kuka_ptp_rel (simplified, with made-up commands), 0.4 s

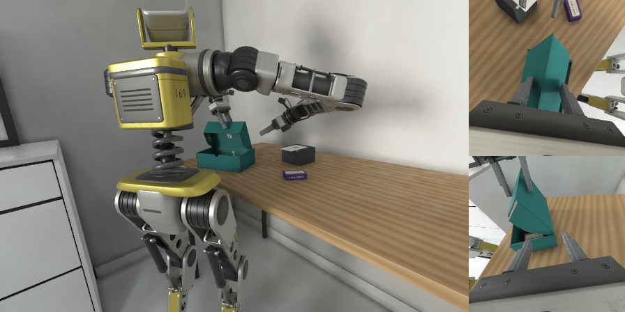R joints 50 66 -64 99 131 -50 -75, 452 -183 167, 17 85 -50, 98 -19 1, 60. L joints 85 27 -85 96 99 -72 -33, 431 -6 200, -8 -42 -91, -99 16 1, 53. Torso joints 425. Base. Camera -561 -407 326, 90 35 -25, 34 -94 -6

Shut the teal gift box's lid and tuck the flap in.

R: PTP_REL {A1 0.02, A2 -0.04, A3 0.00, A4 -0.08, A5 0.02, A6 -0.06, A7 -0.01}
L: PTP_REL {A1 -3.41, A2 7.06, A3 -6.05, A4 18.81, A5 -23.41, A6 11.65, A7 12.77}
L: GRIP(48.9)
